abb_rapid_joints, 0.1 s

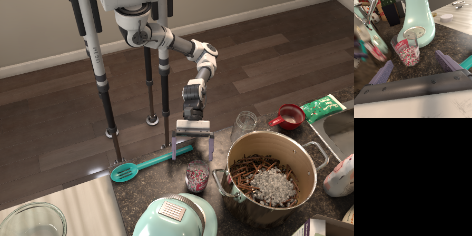R joints -92 57 93 135 138 45 -22, 741 26 64, 85 -37 -37, -40 -92 1, 110. Torso joints 660. Camera 1193 -233 941, -56 25 -79, 38 93 2
MoveAbsJ [-91.7,57.1,93.1,135.2,137.6,45.0,-21.9], vmax, fine, tool0;
g_MoveTo 110.0;
Set_torso [660.2];

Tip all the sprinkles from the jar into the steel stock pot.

MoveAbsJ [-91.3,56.6,92.9,135.2,138.6,45.7,-22.4], vmax, fine, tool0;
